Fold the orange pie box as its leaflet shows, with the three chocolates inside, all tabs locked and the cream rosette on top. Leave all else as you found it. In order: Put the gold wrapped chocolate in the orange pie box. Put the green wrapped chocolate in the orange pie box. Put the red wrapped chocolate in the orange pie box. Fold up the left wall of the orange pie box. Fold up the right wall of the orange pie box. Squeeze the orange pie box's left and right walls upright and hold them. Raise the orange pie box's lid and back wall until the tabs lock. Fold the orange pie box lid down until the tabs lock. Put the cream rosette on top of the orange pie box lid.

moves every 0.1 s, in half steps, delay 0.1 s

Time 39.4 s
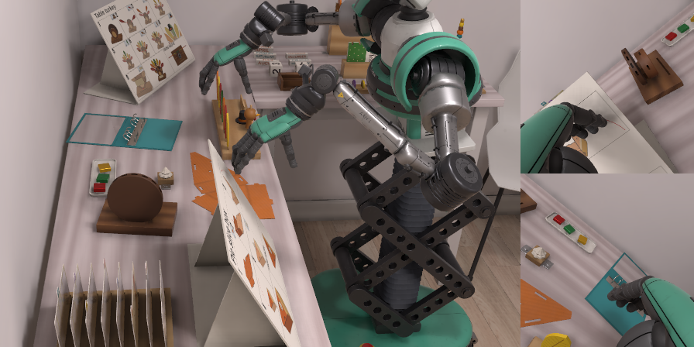C529 R486696709500600499401500487096t515488623i521606624m504606625r487607622l472604602e530673793 L510686594500600499599500514096t515512623i521394624m504394625r487393622l472396602e604683579

hold
R500492500e501488501 L501492501
R501478501e504466504 L503478500e501484501
R501460501e508440506 L503460500e503466503
R503448500499500501500e511426506 L503448500500500503500e504450501
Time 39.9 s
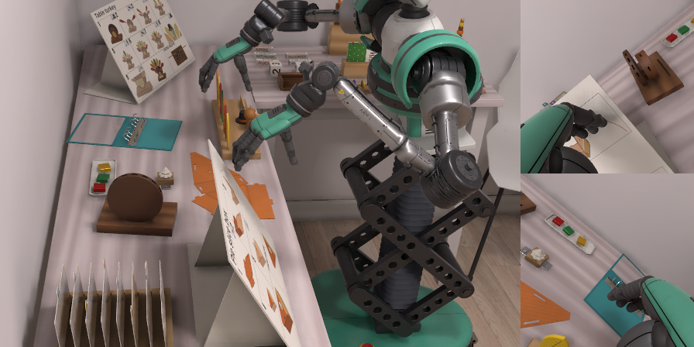C529 R486693709500600499401500487096t515488623i521606624m504606625r487607622l472604602e530670793 L511683594500600500599501514096t515512623i521394624m504394625r487393622l472396602e604681579

R503438500e510424504 L503440500e503440500
R501448501e510434501 L501448499e503446500
R500454500e508442500 L500454500e501450501
R497460500e508446500 L497460500e501454501
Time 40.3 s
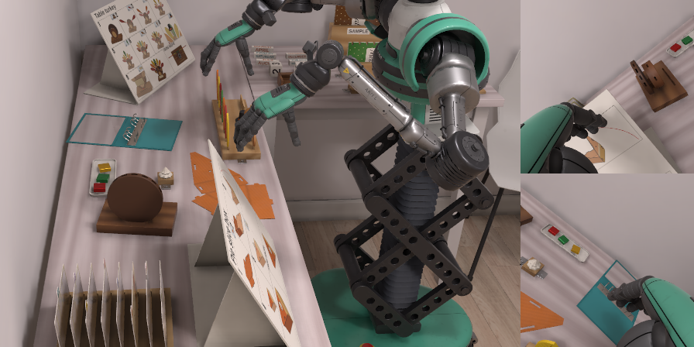C529 R486682709500600499401499487096t515488623i521606624m504606625r487607622l472604602e532656794 L511672594498600499599502514096t515512623i521394624m504394625r487393622l472396602e605671579

R500462500e508450500 L497464500e501458501
R500466500e508452500 L500464500e500460503
R500464500e507452499 L500464500500500500500e500458503
R500468500501500499500e507452499 L500468500e503460503
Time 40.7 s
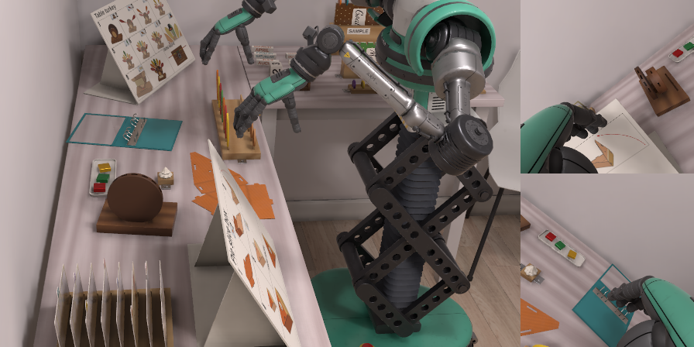C529 R486674709500600499401500487096t515488623i521606624m504606625r487607622l472604602e534645794 L511664594499600499599501514096t515512623i521394624m504394625r487393622l472396602e605662580

R500480500e508460500 L499480499500500497500e504466504
Re504478499 L500494500
hold
hold
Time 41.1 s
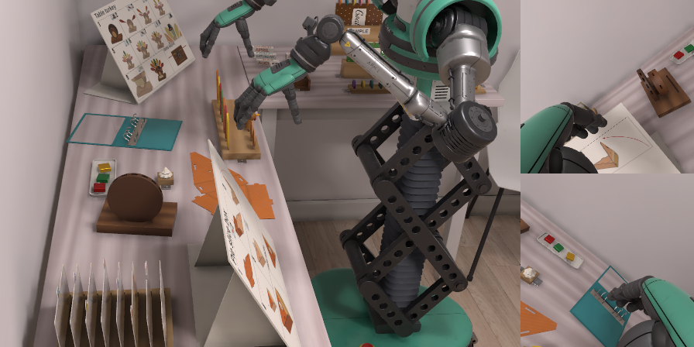C529 R486671709500600499401500487096t515488623i521606624m504606625r487607622l472604602e535637794 L511661594500600500599500514096t515512623i521394624m504394625r487393622l472396602e606655580

hold
hold
hold
B502505503
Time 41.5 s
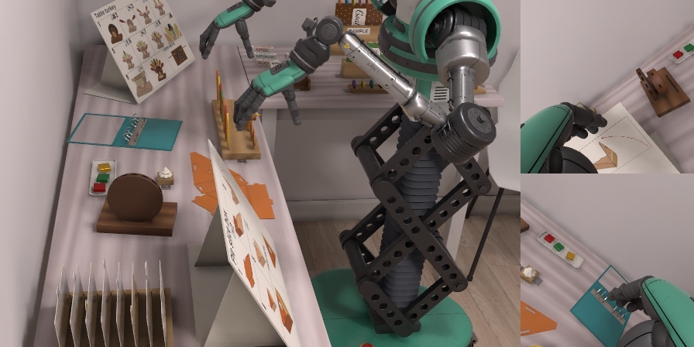C529 R486671709500600499401500487096t515488623i521606624m504606625r487607622l472604602e535638794 L511661594500600500599500514096t515512623i521394624m504394625r487393622l472396602e606656580

L500498500 B506514507
B510527513
B514538519
B518549524
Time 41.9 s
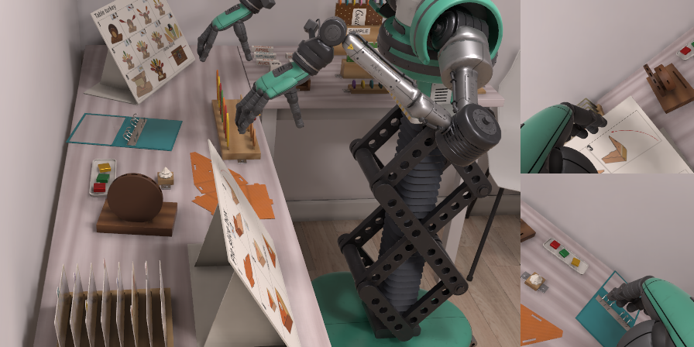C529 R484671700500600499401500484096t515488623i521606624m504606625r487607622l472604602e532638787 L512660586500600499599500516096t515512623i521394624m504394625r487393622l472396602e606656575

R500500489 B521556528
B523562531
B523565533
B524566533
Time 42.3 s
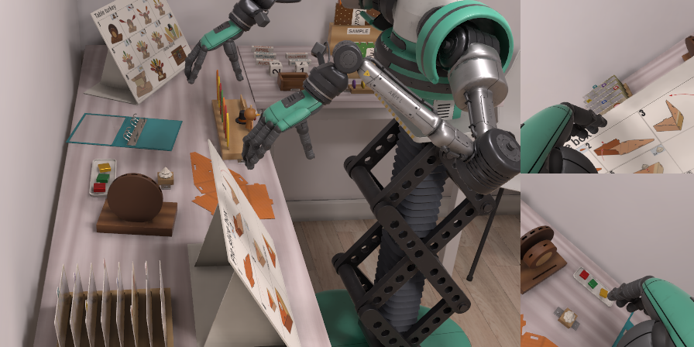C529 R480671664500600499403500476096t515488623i521606624m504606625r487607622l472604602e522638759 L516661553500600499597500524096t515512623i521394624m504394625r487393622l472396602e612656552

B523564532
B523561531
B520555528
B518548524
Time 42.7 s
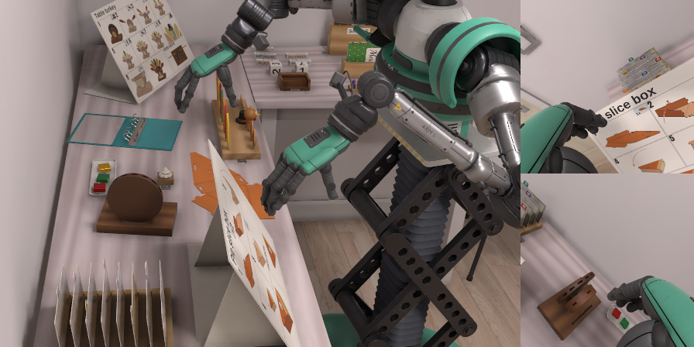C529 R479671625500600500405500468096t515488623i521606624m504606625r487607622l472604602e511638723 L525661517500600500595500533096t515512623i521394624m504394625r487393622l472396602e620656526

B514538519
B511527514
B506514508
hold
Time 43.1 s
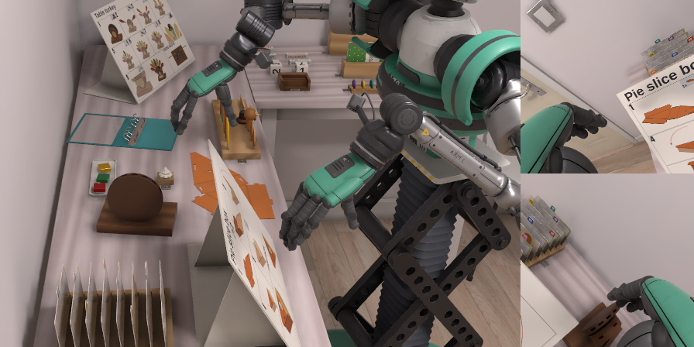C529 R479671603500600500407500463096t515488623i521606624m504606625r487607622l472604602e507638700 L531662498500600500593500537096t515512623i521394624m504394625r487393622l472396602e626656510

hold
hold
hold
hold
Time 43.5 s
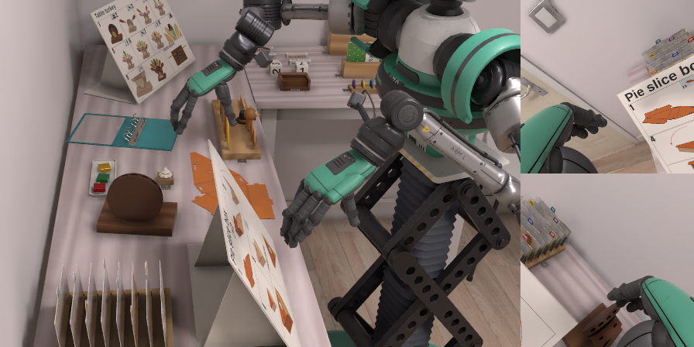C529 R479671605500600499407500463096t515488623i521606624m504606625r487607622l472604602e506638699 L531661500500600499593500537096t515512623i521394624m504394625r487393622l472396602e627656509

hold
hold
hold
hold
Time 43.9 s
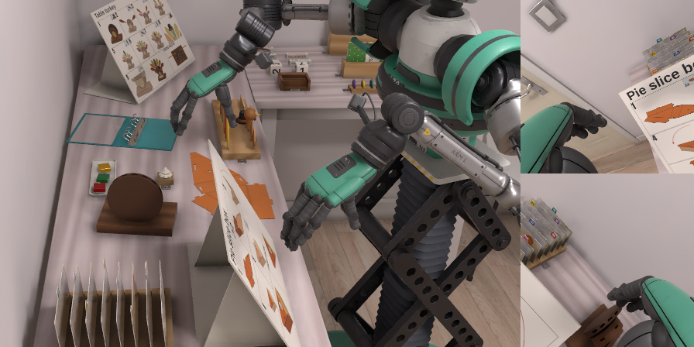C529 R479671604500600499407500463096t515488623i521606624m504606625r487607622l472604602e506638698 L531661498500600500593500538096t515512623i521394624m504394625r487393622l472396602e627656508

hold
hold
B506499500
B515497500
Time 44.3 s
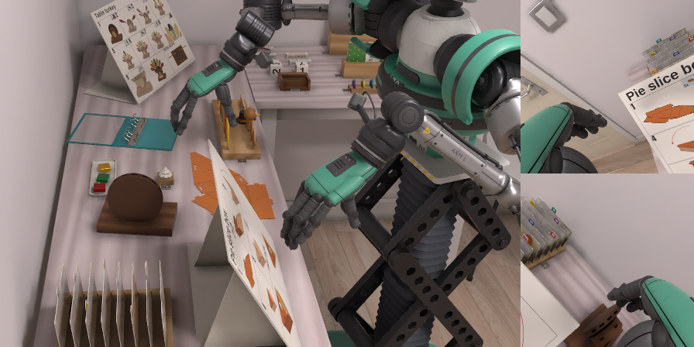C529 R479671604500600499407500463096t515488623i521606624m504606625r487607622l472604602e506638699 L531661499500600500593500537096t515512623i521394624m504394625r487393622l472396602e627656508

B523494500
B525493500
B520495500
B510498500
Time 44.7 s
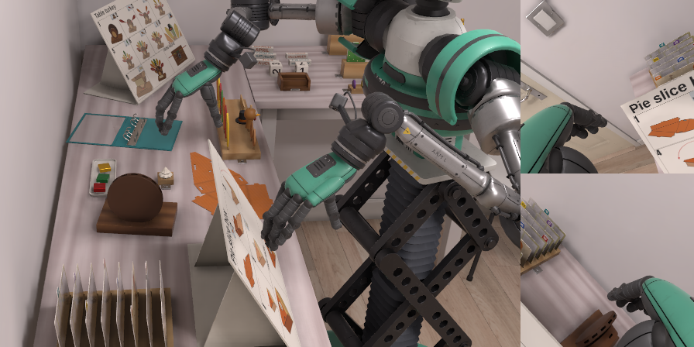C529 R470671603501600499407500463096t515488623i521606624m504606625r487607622l472604602e499638698 L522661497500600500593500537096t515512623i521394624m504394625r487393622l472396602e619656507

hold
hold
hold
hold
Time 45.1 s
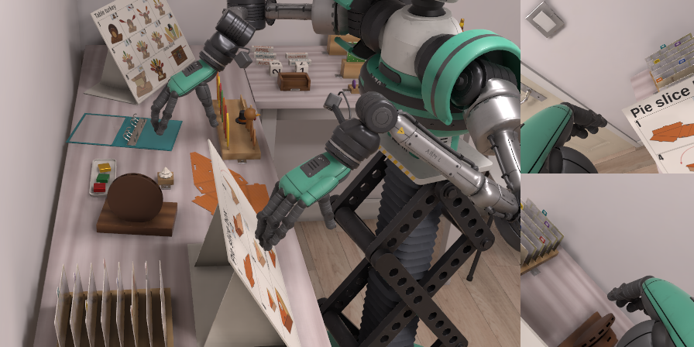C529 R470670602500600499407500463096t515488623i521606624m504606625r487607622l472604602e496638697 L522661497500600500593500538096t515512623i521394624m504394625r487393622l472396602e616656507

hold
hold
hold
hold
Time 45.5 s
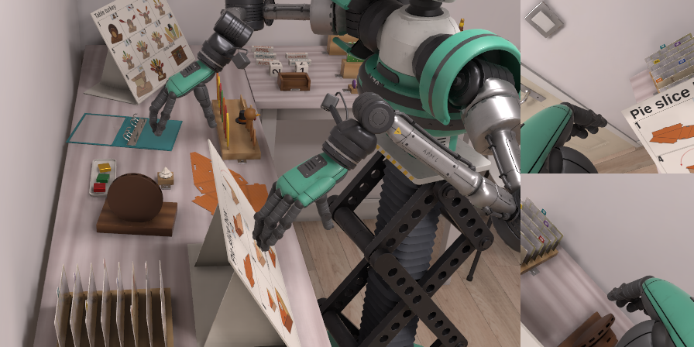C529 R469671602501600499407500463096t515488623i521606624m504606625r487607622l472604602e496638697 L520661497500600500593500537096t515512623i521394624m504394625r487393622l472396602e617656507

hold
hold
Lm500501500
Li498500500m500515500r500508501l500501501
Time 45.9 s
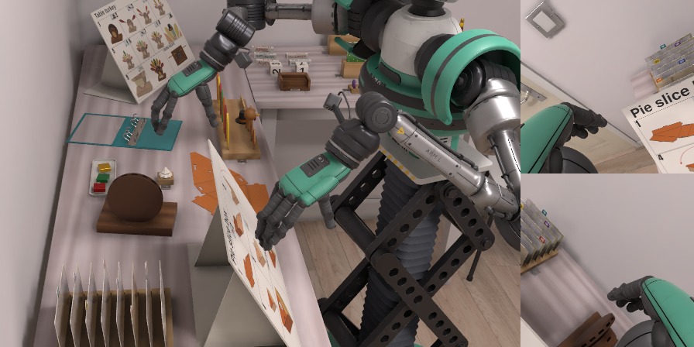C529 R469671602500600499407500463096t515488623i521606624m504606625r487607622l472604602e496638697 L521661497500600500593500538096t515512623i521394624m504394625r487393622l472396602e617656507

Li496500500m500547485r500538496l502520507
Li495500500m501556465r502563471l505552499
Lm502543453r502555450l507563472
Li498500500m502519463r502529451l505543452
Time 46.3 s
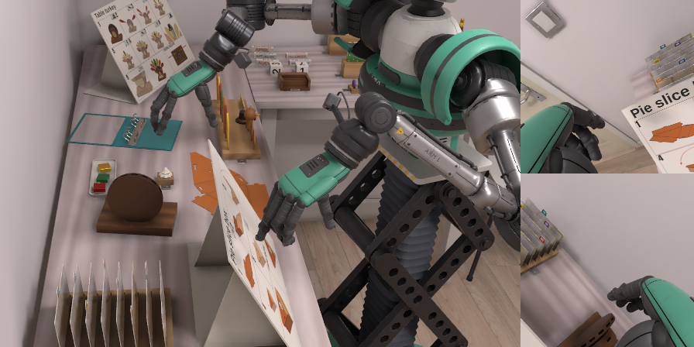C529 R469671602500600499407500463096t515488623i521606624m504606625r487607622l472604602e496638697 L521661497500600500593500538077t515512623i517395624m505446602r488445607l475432608e617656507

Lr501506472
Ll500500481
Lr501499497
Rm500499500 Lr500500498l501500498
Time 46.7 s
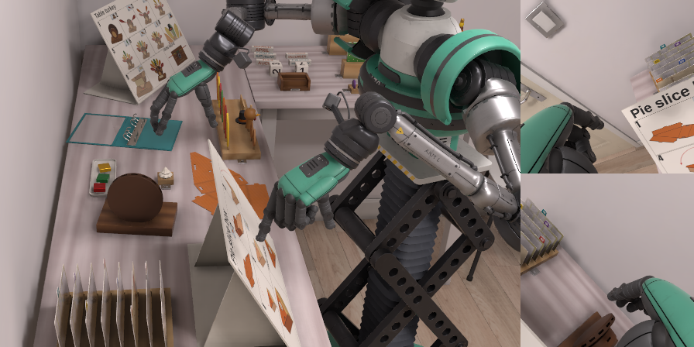C529 R469671602500600499407500463096t515488623i521606624m504606625r487607622l472604602e496638697 L521661497500600500593500538072t515512623i516395624m506457575r490460568l478461561e617656507

Ri498500500m500485500r500492501l500499501
Ri496500500m500453485r500462496l502480507 Lr500500499
Ri495500500m501444465r502437471l505448499
Rm502457453r502445450l507437472
Ri498500500m502481463r502472451l505457452
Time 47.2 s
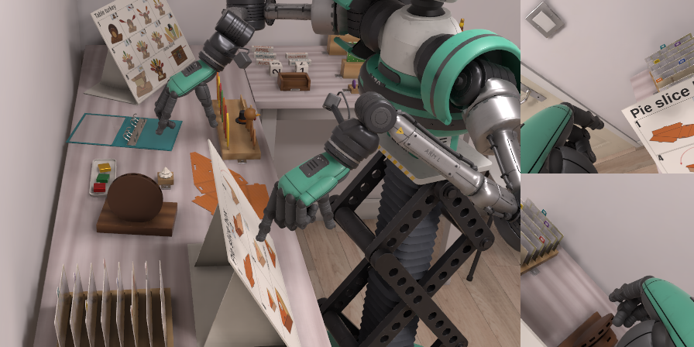C529 R469671602500600499407500463081t515488623i518606624m504562612r487568617l473582609e496638697 L521661497500600500593500538072t515512623i516395624m506457575r490460566l479461560e617656507

Rr501495471
Rl500500481
hold
Rr500500499l501500498
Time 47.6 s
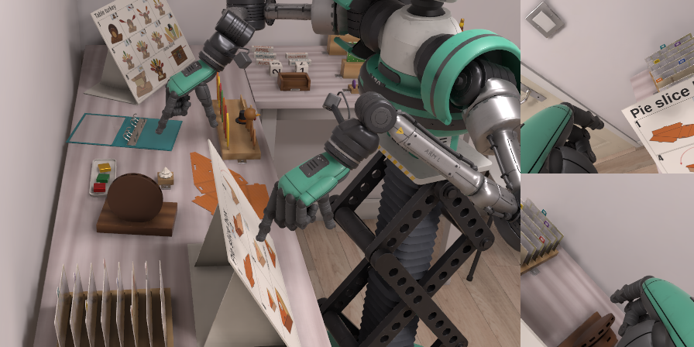C529 R469671602500600499407500463072t515488623i516605624m506544575r490540568l478539562e496638697 L521661497500600500593500538072t515512623i516395624m506457575r490460566l479461560e617656507

R501502496496502496500r500500499
R503506486489504491500
R504512473482506484500
R507514462475508477500
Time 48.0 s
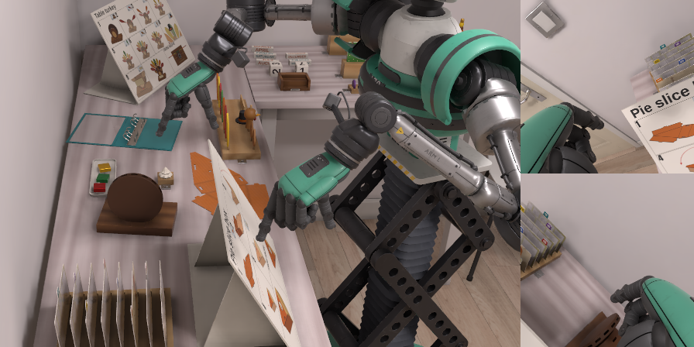C529 R470672600504600495407502465072t515488623i516605624m506543575r490540566l479539560e496638697 L521661497500600500593500538072t515512623i516395624m506457575r490460566l479461560e617656507

R510516453466512469500
R510514445456518461500e504526496
R509512435448524453500e506530494
R505506431442530444500e507536493
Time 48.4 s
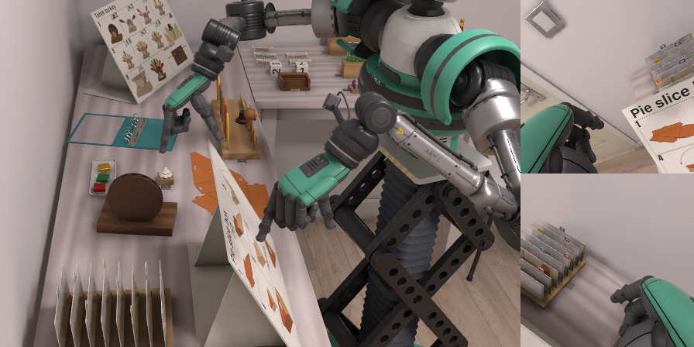C529 R472675589525592469406517472072t515488623i516605624m506543575r490540566l479539560e497643695 L521661497500600500593500538072t515512623i516395624m506457575r490460566l479461560e617656507

R499500428438536434500e509546492
R488490428433542426500e511550492
R479480431429548419500e516552490
R474466439424550412500e520552492
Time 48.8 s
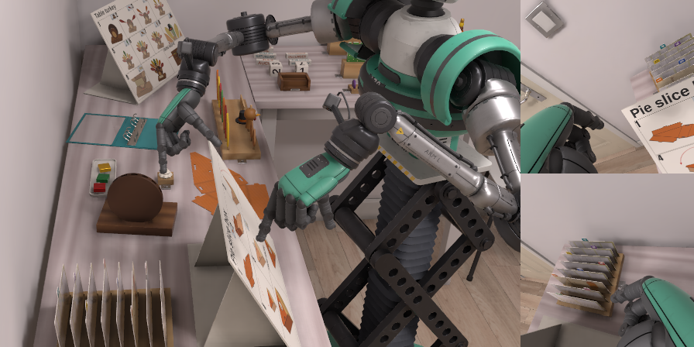C529 R473672573546551427416550481072t515488623i516605624m506543575r490540566l479539560e498652693 L521661497500600500593500538072t515512623i516395624m506457575r490460566l479461560e617656507

R476452445420548405500e520552492
R479440453419544397500e521550490
R482430462417540393500e521548487
R476426476416538389500e523544486
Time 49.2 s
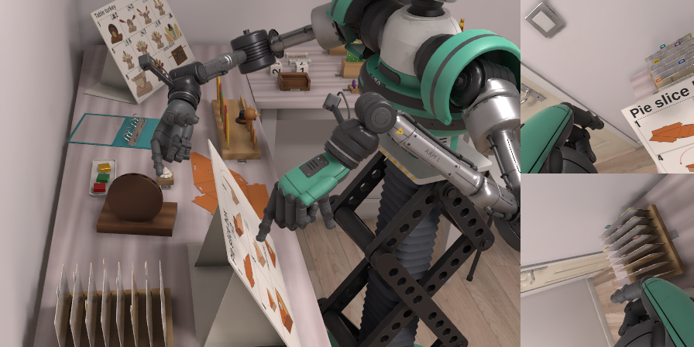C529 R467659562528477407455583466072t515488623i516605624m506543575r490540566l479539560e502662691 L521661497500600500593500537072t515512623i516395624m506457575r490460566l479461560e617656507

R469438491418536382500e523544486
R453454510419536378500e524544485
R438474528419536375500e526542483
R416494549416540372500e526540480
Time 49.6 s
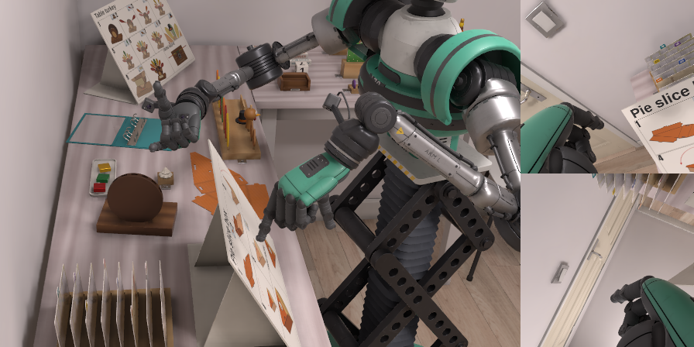C529 R457647562464433436507567426072t515488623i516605624m506543575r490540566l479539560e506670688 L521661497500600500593500538072t515512623i516395624m506457575r490460566l479461560e617656507

R392516573413548369500
R375544601412554368500e526536478
R372572623408560369500e524530479
R389604635405564369500e524528479
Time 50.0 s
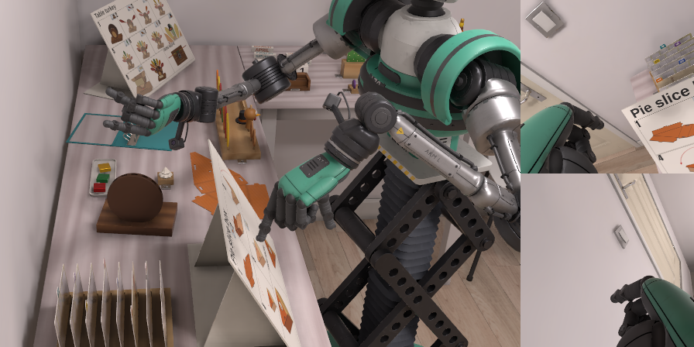C529 R432654580403476491509500400072t515488623i516606624m506543575r490540566l479539560e511677685 L521661497500600500593500538072t515512623i516395624m506457575r490460566l479461560e617656507

R423630632405568372500e523526478
R465646619411570378500e523524480
R505650599418570382500e523522480
R539644577425568386500e521522482
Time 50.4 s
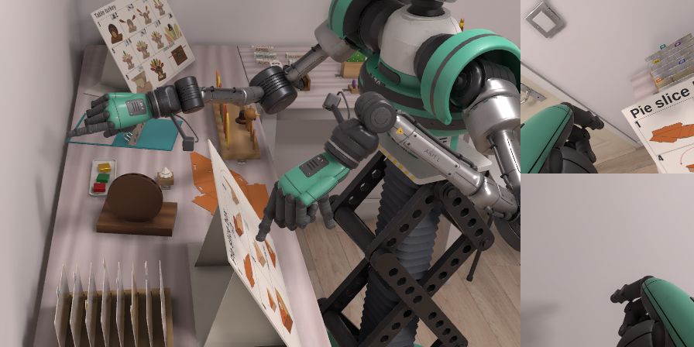C529 R420684606427565522444461427072t515488623i516606624m506543575r490540566l479539560e516682681 L521661497500600500593500538072t515512623i516395624m506457575r490460566l479461560e617656507

R563630559433566392500e521520482
R579606549444562401500e521520485
R576574549455552415500e523518489
R553540557468536439500e523518495
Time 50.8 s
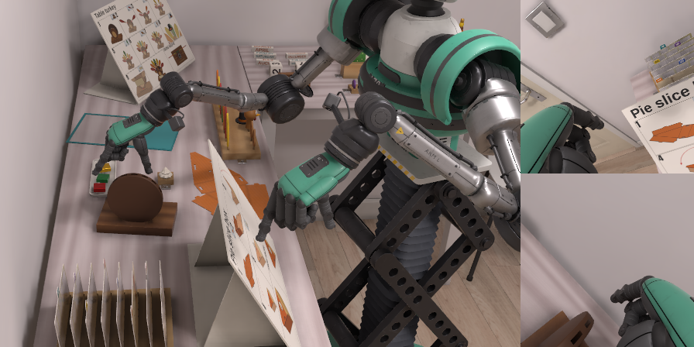C529 R435710617497600501404497473072t515488623i516605624m506543575r490540566l479539560e520686678 L521661497500600500593500538072t515512623i516395624m506457575r490460566l479461560e617656507

R518508569485518470500e521514502
R488486579497506497500e517512506
R474476585507500513500e515510510
R470476583511498520500e515510510
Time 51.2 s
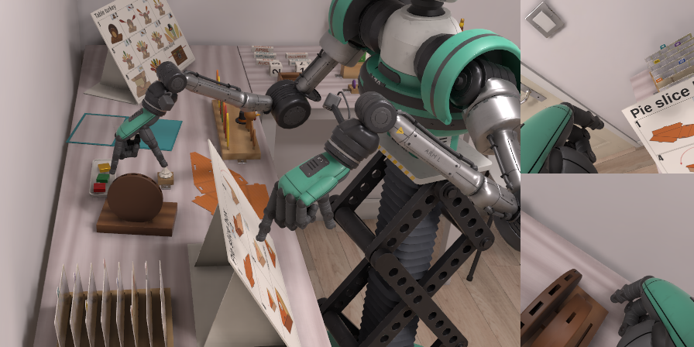C529 R439712631514598490402512484072t515488623i516606624m506543575r490540566l479539560e525690679 L521661497500600500593500538072t515512623i516395624m506457575r490460566l479461560e617656507

R472476575514496520500e514508509
R480482562513498516500e510506507
R487486544510498510500e507504507
R493492527507500507500e504504504
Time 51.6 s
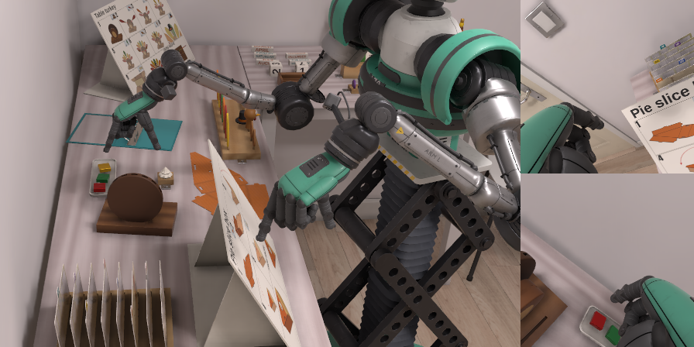C529 R433708646503600498401502483072t515488623i516606624m506543575r490540566l479539560e528691680 L521661497500600500593500538072t515512623i516395624m506457575r490460566l479461560e617656507

R497496511
hold
hold
R490508513500498500500t500502501i500498501
R479520527500494500500t500507501i499493501
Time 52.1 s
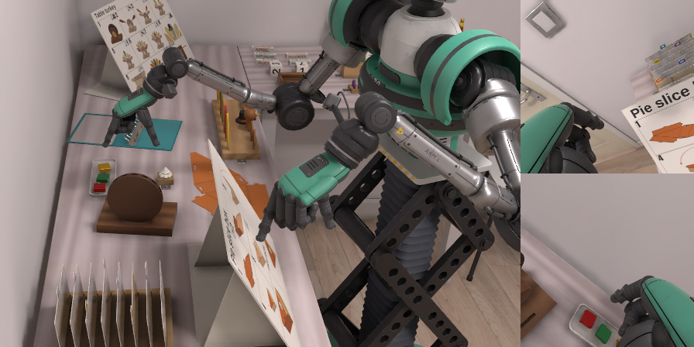C529 R433707648500600500401500483072t515488623i516606624m506543575r490540566l479539560e528692681 L521661497500600500593500538072t515512623i516395624m506457575r490460566l479461560e617656507

R464534544500492500500t500512501i500489501
R456544555500490500500t500514501i500488501
R447550566499490501500i500487493
R444554569499488501500i500487487
